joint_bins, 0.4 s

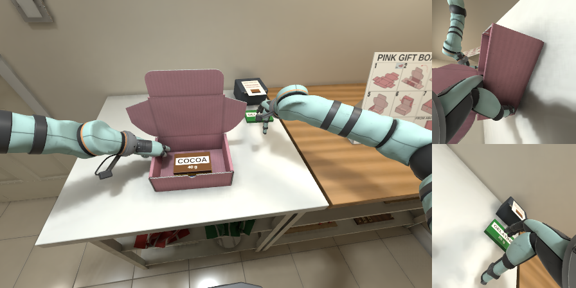R joints 69 64 -59 96 64 -71 81, 638 -259 908, 15 0 -99, 99 -6 15, 81, tips 13 -10 103, 18 89 104, 3 89 105. L joints 110 60 -120 106 -26 4 81, 542 104 883, 50 -9 -86, 8 100 -6, 5, tips 13 -28 104, 18 -45 105, 4 -46 104. Torso joints 204. Base. Head -8 38. Camera 169 -13 1324, 66 -11 -74, -14 -99 2

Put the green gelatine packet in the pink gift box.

134 110 128 77 131 158 82 255 128 128 128 128 128 128 128 128 128 129 128 128 129 128 127 128 0 128 128 128 128 128 128 129 127 128 128 128 128 128 128 128
